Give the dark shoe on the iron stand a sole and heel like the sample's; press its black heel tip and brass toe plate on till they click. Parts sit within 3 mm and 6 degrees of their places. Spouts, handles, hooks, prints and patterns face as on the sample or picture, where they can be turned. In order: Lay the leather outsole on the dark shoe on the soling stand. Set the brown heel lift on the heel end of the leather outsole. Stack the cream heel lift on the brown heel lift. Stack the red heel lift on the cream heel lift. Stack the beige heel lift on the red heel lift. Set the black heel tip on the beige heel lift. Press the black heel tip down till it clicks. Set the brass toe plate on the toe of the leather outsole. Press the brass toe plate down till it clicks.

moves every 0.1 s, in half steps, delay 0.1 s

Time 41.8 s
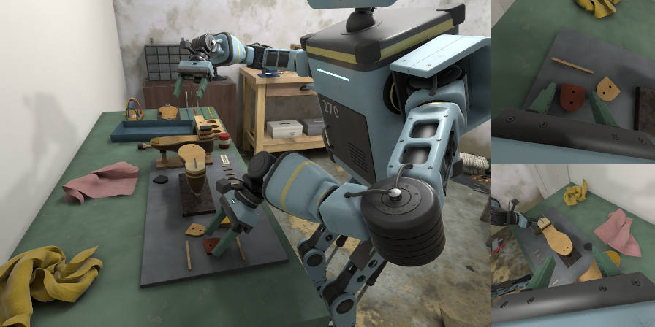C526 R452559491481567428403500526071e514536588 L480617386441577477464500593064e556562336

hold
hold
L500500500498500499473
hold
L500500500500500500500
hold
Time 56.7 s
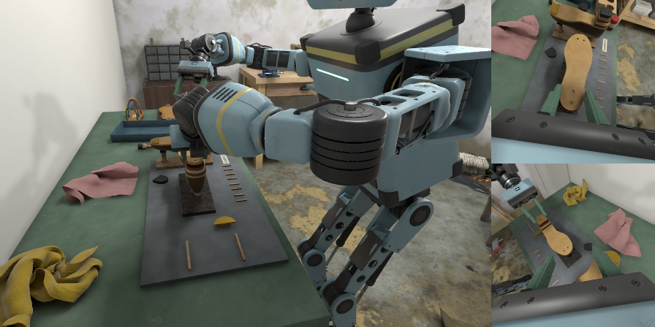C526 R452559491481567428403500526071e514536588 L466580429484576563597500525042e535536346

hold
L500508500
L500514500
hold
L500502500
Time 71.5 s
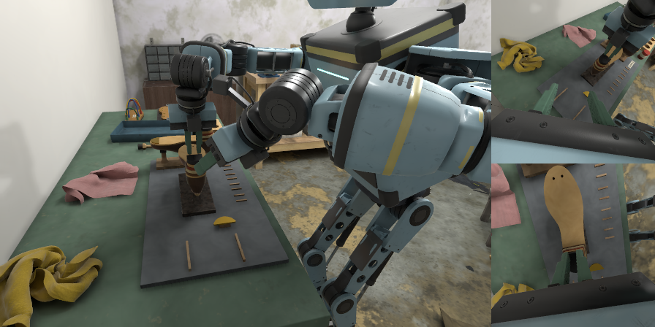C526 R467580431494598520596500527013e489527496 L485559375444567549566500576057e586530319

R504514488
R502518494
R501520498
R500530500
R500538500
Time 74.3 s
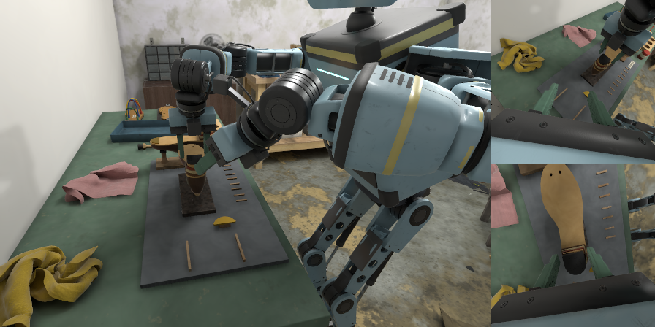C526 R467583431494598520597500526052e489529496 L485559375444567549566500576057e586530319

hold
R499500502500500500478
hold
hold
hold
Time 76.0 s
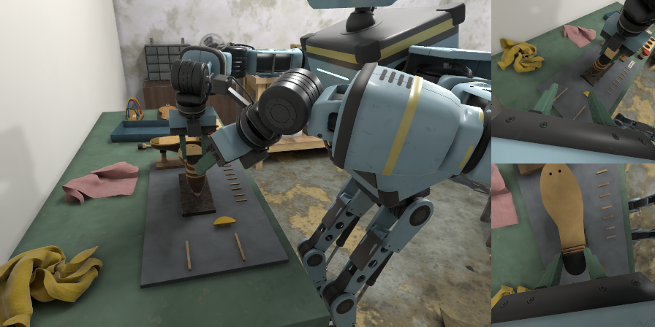C526 R467583431494598520597501526048e489529496 L485559375444567549566500576057e586530319

R503502500
hold
hold
hold
R501480496 L500508510500494500490
R503456492501496498500 L499520522498486499500
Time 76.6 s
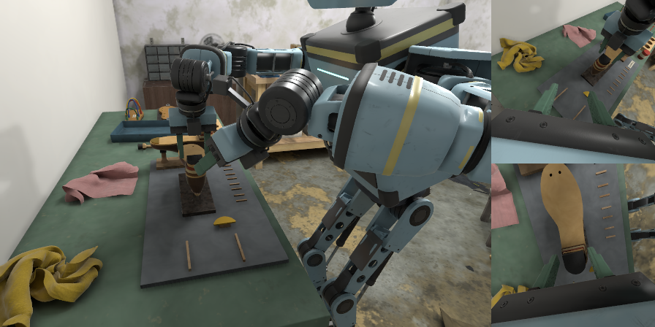C526 R467583431494598520597500526054e489529496 L485559375444567549566500576057e586530319

R502438497504484501500e509450491 L499532532498478496500
R499436504506474502500e510432500 L500542537496474495500
R496450522508468503500e506434519 L500546544496470495500
R492470541509464504500e496458536 L499548549499466494500
R488480551508464506500 L499548549499466494500e446506513
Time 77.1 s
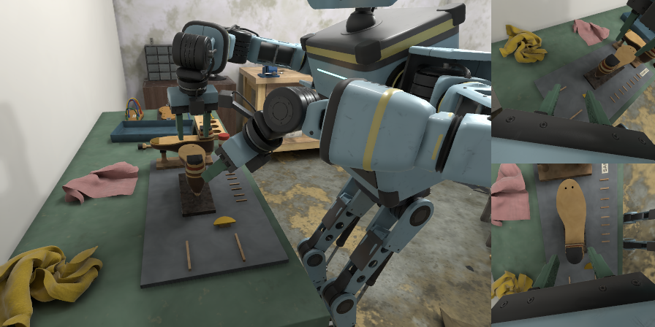C526 R467569432489597523591500542054e491515495 L484568383438570534548500588047e581531320

R488488553506464505500 L500552547498466493500e434510519
R488488553508464506500 L500550547498466496500
R490492555508464506500 L501552546499464494500
R490492555507464508500 L501552543499464494500
R489494556507464508500 L501554543499466494500
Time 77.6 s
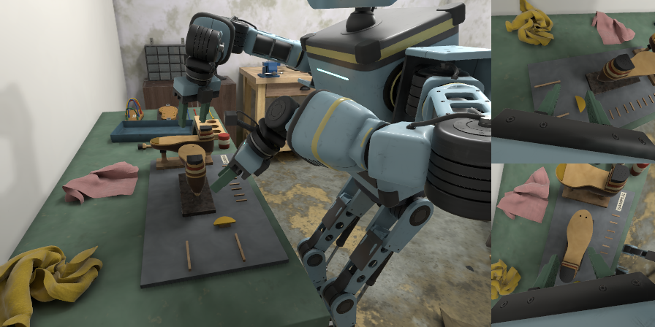C526 R464565446476594524570500571054e488510511 L484582397434574512518500598047e563535326

R488494558507464508500 L502556541499466494500e423536551
R488494558504464508500 L503558537499466494500e429536552
R487494555504464508500 L503556530502470494500e446540550
R487496555504464508500 L503552520502474494500e462538542
R490496555503466510500 L503540510500480497500e476528529
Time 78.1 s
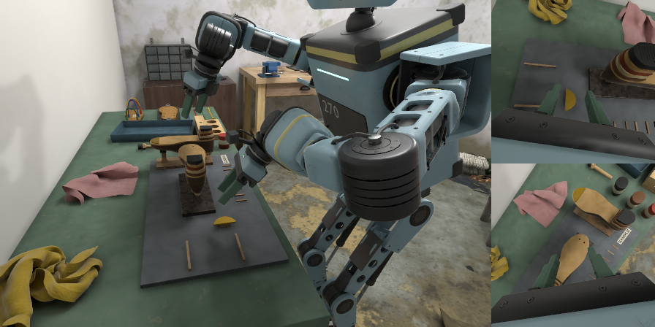C526 R460563462462591518542500591054e487508530 L485598407437577491487500599047e544546339

R490496555503466510500 L502532504500486497500
R490494555503464510500 L500520500501492498500
R490496555502464511500e521522587 L500512500501496498500
R488496553500464510500e527524589 L500504500
R488496553500464510500 L500502500
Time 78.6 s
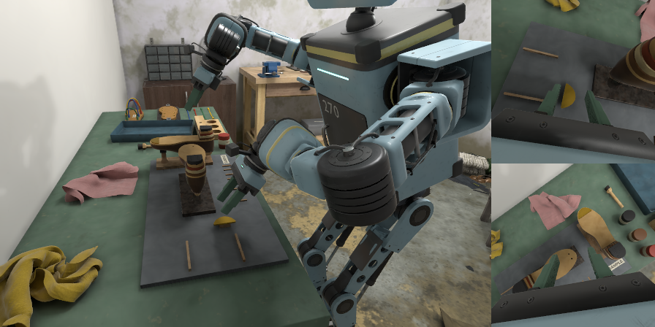C526 R457562477449586504508500600054e492510553 L485605408440578484475500597047e540551344

R491494553500464510500
R491498553499464509500
R491496553499464509500
R491496553497464510500
R491496553496464509500
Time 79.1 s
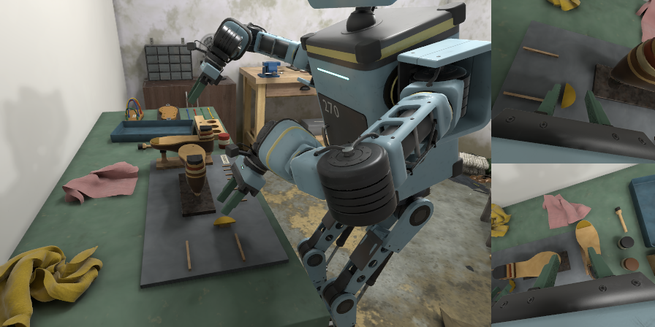C526 R455560492444581485474500596054e504517576 L485606408440579484474500597047e540551344

R492494551496464509500
R492494551496464509500
R494494552496464509500
R494496552494464508500
R495496551494462508500
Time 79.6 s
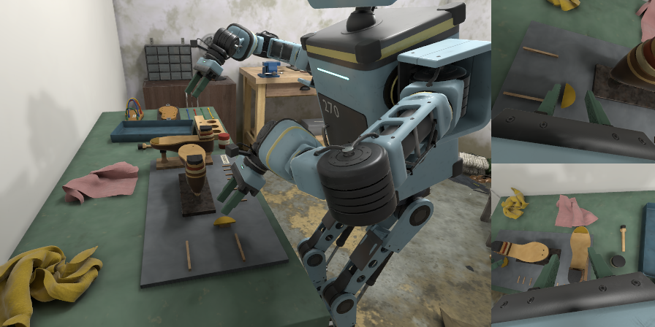C526 R453559506446575462443500582054e522525594 L485606408440579484474500597047e540551344

R494494552494462508500
R494494552494464508500
R497494548494466505500
R499496542494470505500
R498496533496476505500
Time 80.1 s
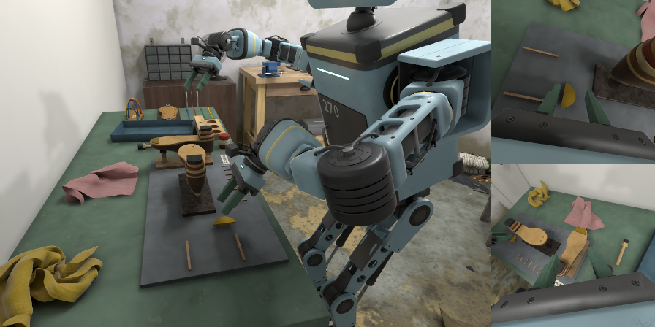C526 R451558520459570441419501558054e535529601 L485606408440579484474500597047e540551344

R498496523498482503500
hold
hold
R500500500500500500500
hold
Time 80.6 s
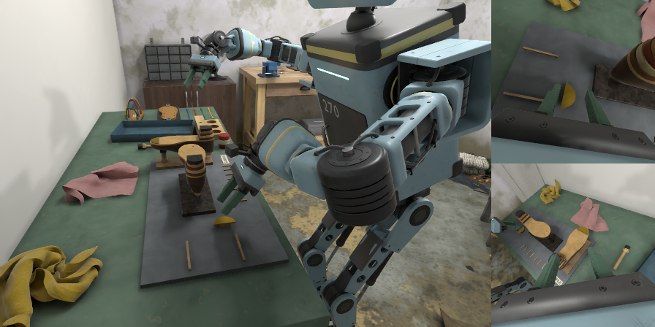C526 R451557526465567434412500547054e537530602 L485606408440579484474500597047e540551344

hold
L501516498
L500530497
L500534497
L501528498
L501524498
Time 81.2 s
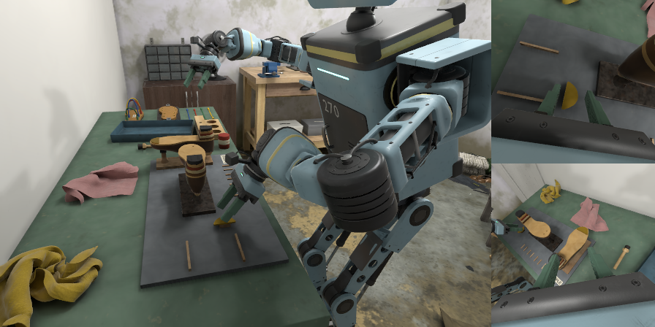C526 R451557526465567434412500547054e537530602 L485611408440579484474500597047e541554344

L500522500
L500514500
hold
hold
L502500501
L502500501499500502472
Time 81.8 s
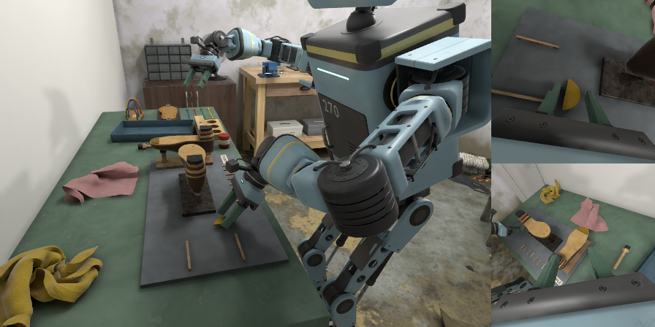C526 R451557526465567434412500547054e537530602 L485615407440579484474500597047e542557345

hold
hold
hold
hold
hold
L498488499
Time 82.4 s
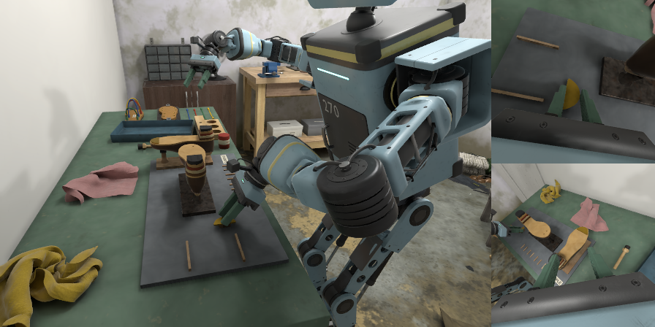C526 R451557526465567434412500547054e537530602 L485615408440578484474500597027e542557345

L498478499e494482495
L500472500
L500468500
L497454500
L500442500
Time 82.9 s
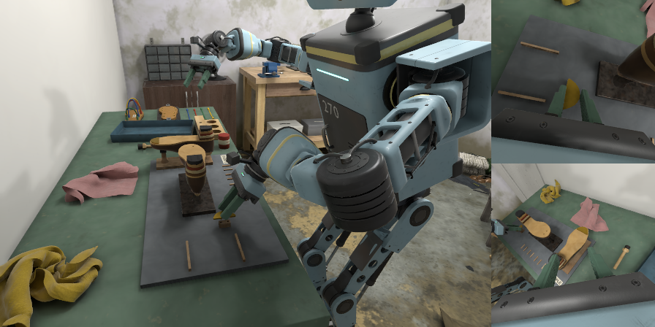C526 R451557526465567434412500547054e537530602 L485609407440578484474500597027e541553344

L500422500e495456494
L498406503e491444496
L494402515e479446512
R500502500 L490410535e467452525
L482426559
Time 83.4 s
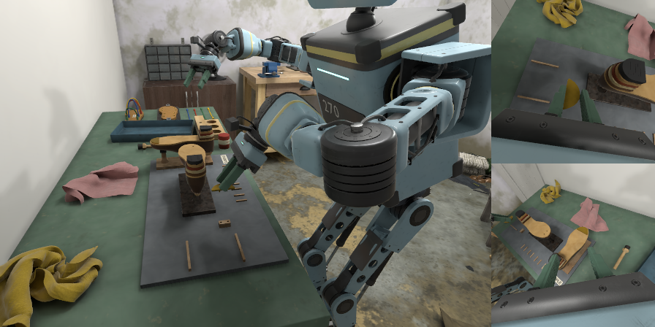C526 R451557526465567434412500547054e537530602 L485587409440578484474500597027e538542344

L477444579
L472464593
L470478599500500500500
L471492600e450490595
L471498600
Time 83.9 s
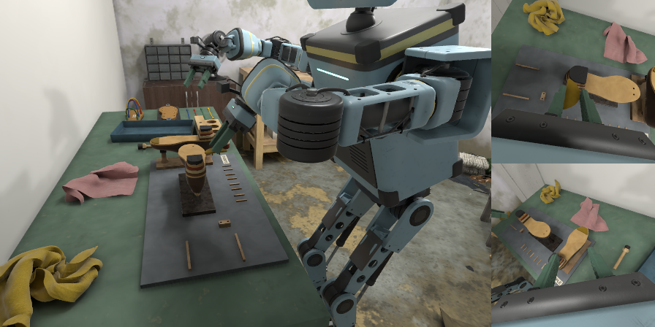C526 R451557526465567435412500547054e537530602 L478574431440578484474500597027e523535364

L471502600
L471504600
L473510594
L477514582
L483520557
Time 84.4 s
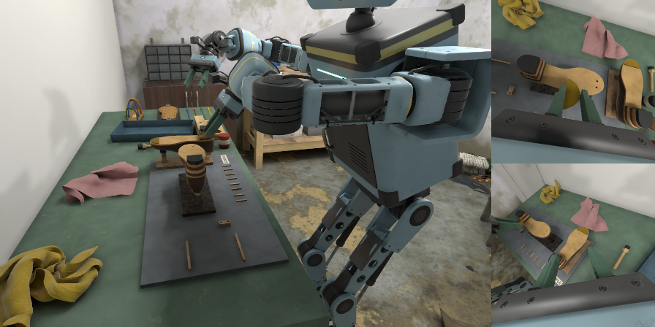C526 R451557526465567435412500547054e537530602 L471574458440578483474501597027e515535391

L491524533
L497520515
L499512504
hold
hold
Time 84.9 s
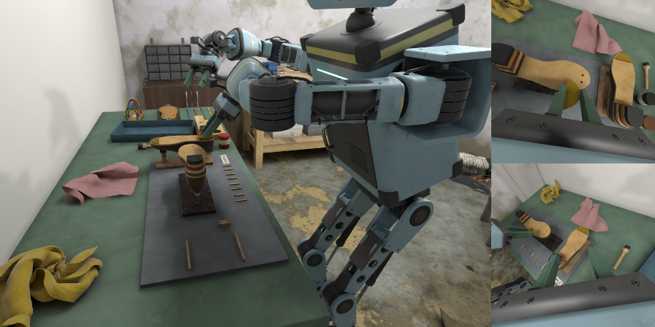C526 R451557526465567435412500547054e536530602 L468579467440578484474500597027e514537400

hold
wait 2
L480504503
L460510508
L449514512
L446514513
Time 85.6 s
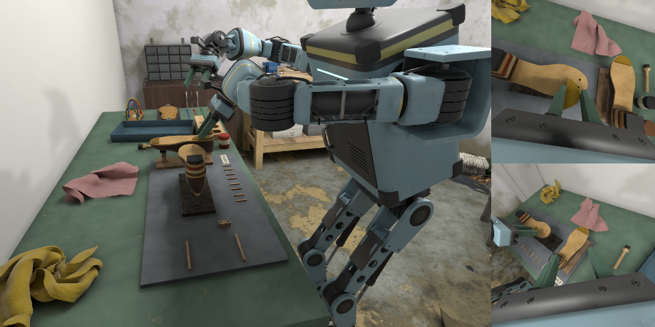C526 R451557526465567435412500547054e537530602 L462581468440578484474500597027e514538402

L456514510
L474514506
L489514502
L497514500
L500512500
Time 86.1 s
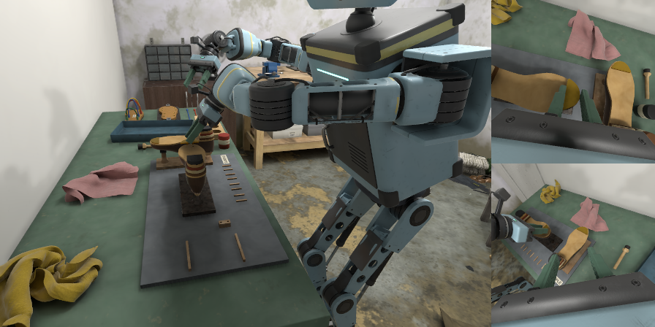C526 R451557526465567435412500547054e537530602 L454585470440578484474500597027e514540407

L500510500
L500510500
L500510500
hold
hold
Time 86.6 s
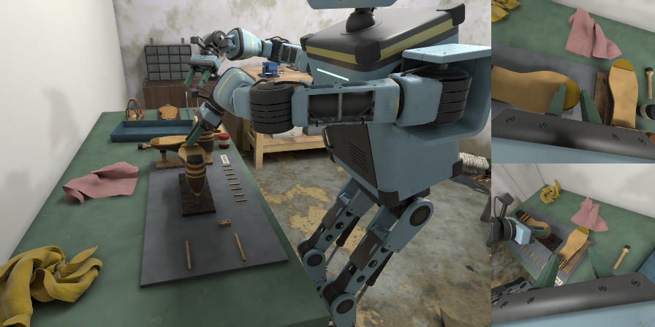C526 R451557526465567434412500547054e537530602 L454588470440578484475500597027e514541407

hold
L500500500500498500510
hold
hold
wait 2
L500492500
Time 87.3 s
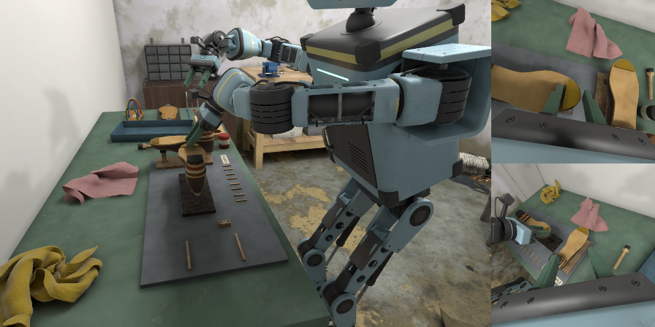C526 R451557526465567434412500547054e537530602 L454588470440578483474500596037e514541407

L500484500500500500470
L500488500
L500496500
hold
hold
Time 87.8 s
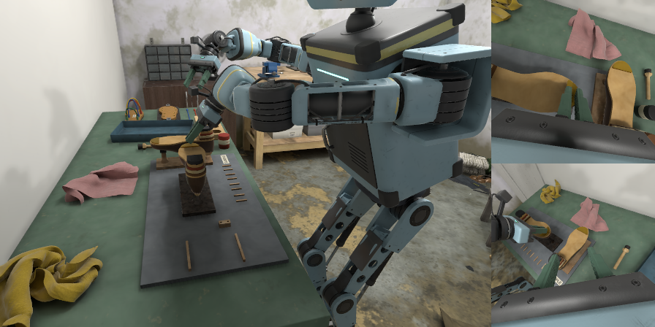C526 R451557526465567434412500547054e537530602 L454585470440578483474500596005e514540407

hold
L501500498
L501506496
L499514492
L499518492
L500518497
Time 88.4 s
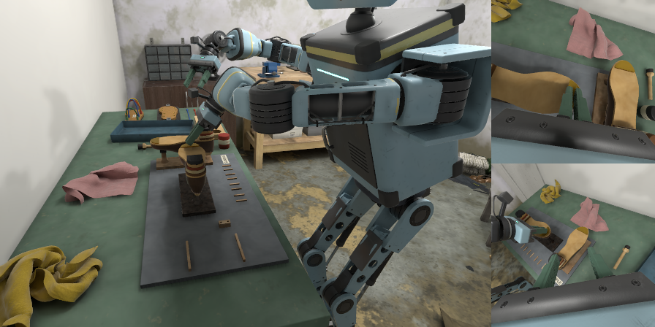C526 R451557526465567434412500547054e537530602 L454587469440578484474500596005e514541406

L500526497
L500534497
L500540497
L500548497
hold
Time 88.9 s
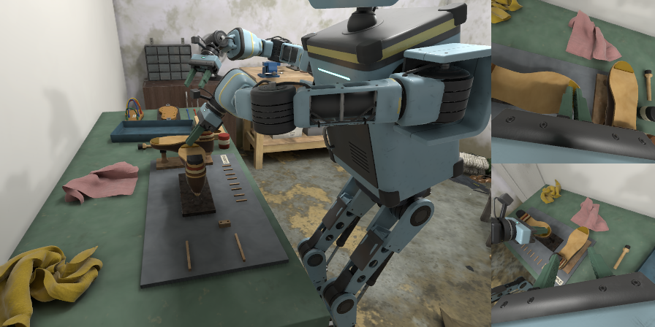C526 R452557526465567435412500547054e537530602 L454587469437576484474499596005e515542406

hold
hold
hold
L498532496
L500516497
L500504500
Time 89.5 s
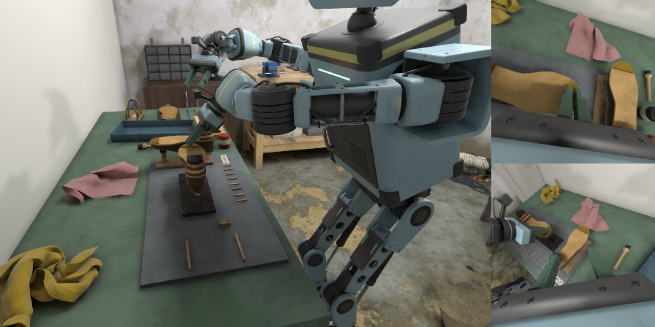C526 R451557526465567435412500547054e536530602 L454587469437576483474499596005e514542406

L501494506500500493536
L501492506
hold
hold
L500500500
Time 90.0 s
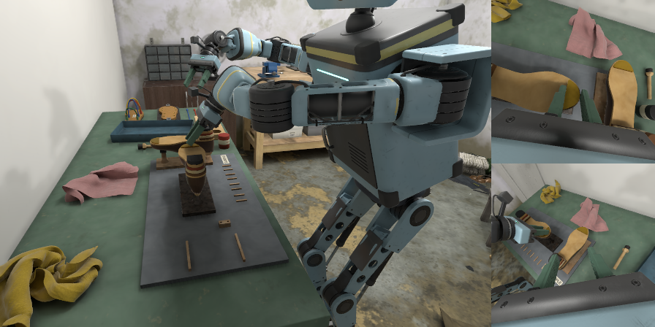C526 R451557526465567434412500547054e537530602 L454586470440578483474500596035e514541407

hold
hold
hold
L497510500500502500500
L496518502
L497514500
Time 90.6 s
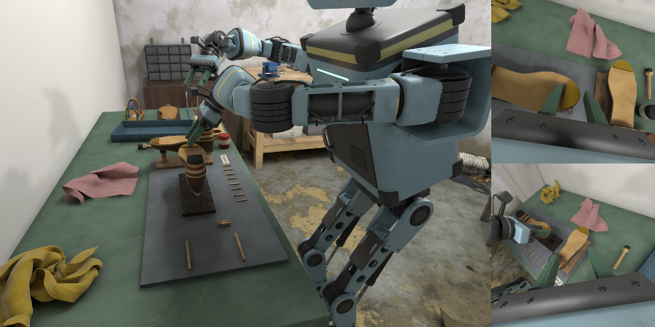C526 R451557526465567434412500547054e537530602 L454587470440578484474500597041e514541407

hold
hold
L500502500502500501478
hold
L500502500500500500500
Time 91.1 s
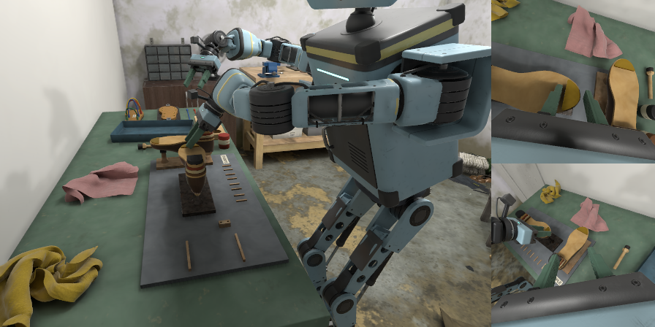C526 R451557526465567434412500547054e537530602 L454588470440578484474500597034e515542407

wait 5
L500498500
L500496500
L500494500
hold
hold
hold
hold
L502494501500500500515
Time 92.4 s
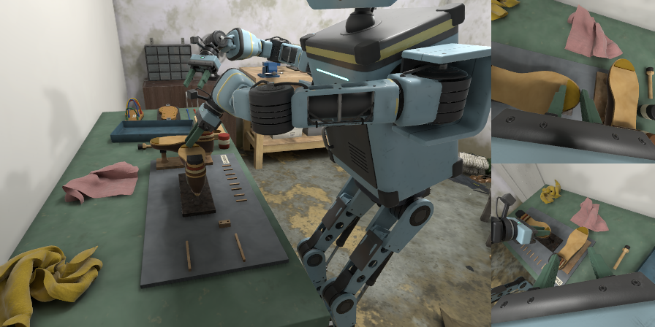C526 R451557526465567434412500547054e537530602 L453588470440579484474500597027e514542407

hold
hold
hold
L500504500
hold
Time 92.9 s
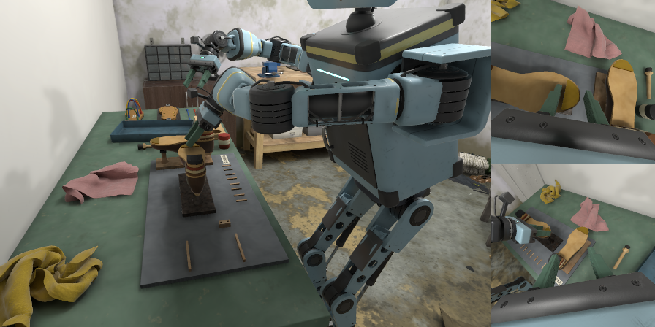C526 R451557526465567434412500547054e537530602 L454587470440578484474500597042e514541407

hold
hold
L504484501
L511466498500500500538
L524454491
L539450481e498468469
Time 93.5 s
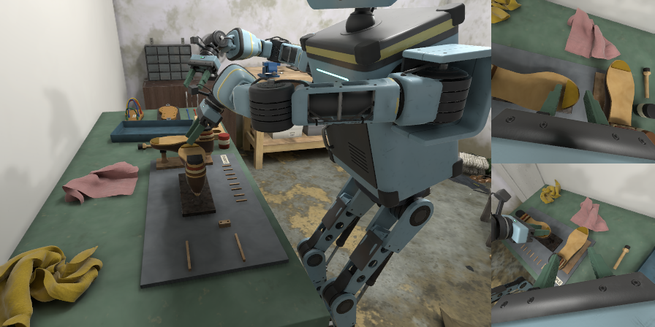C526 R451557526465567434412500547054e537530602 L455584470440578484475500597045e514540406

L550446472
L556446467
L552454469
L546460474
L536470482e502468477
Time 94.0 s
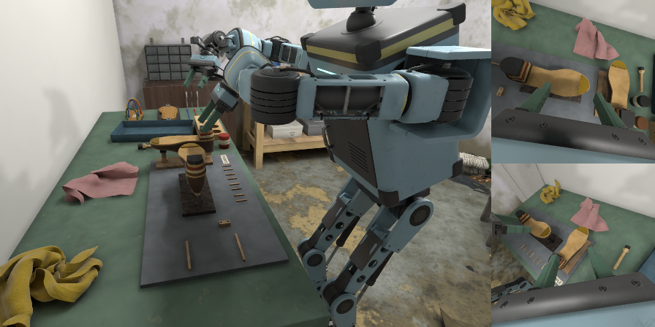C526 R451557526465567434412500547054e537530602 L468570463440578485475500597080e514532396

L522478487e502462487
L510488493e502474494
L504498498
hold
hold
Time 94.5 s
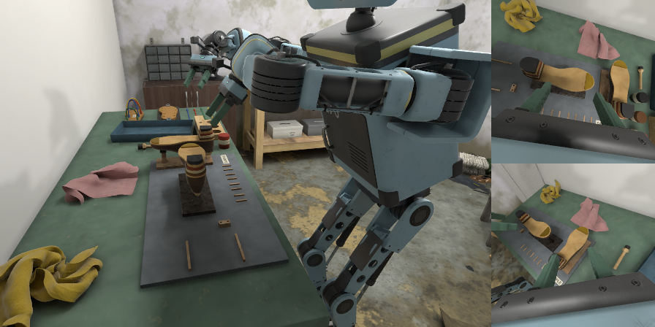C526 R451557526465567434412500547054e537530602 L474565460440578484474500597080e515526392

L500500500
hold
hold
hold
hold
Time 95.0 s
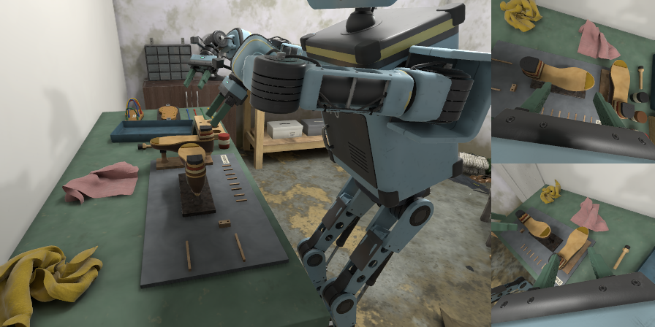C526 R451557526465567434412500547054e537530602 L474565460440578484474500597080e515526392

hold
hold
hold
hold
hold
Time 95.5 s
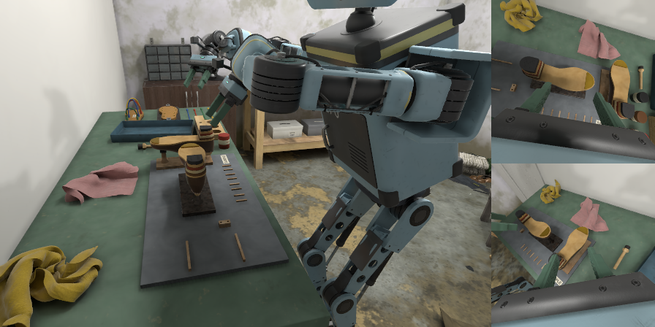C526 R451557526465567434412500547054e537530602 L474565460440578484474500597080e515526392

done
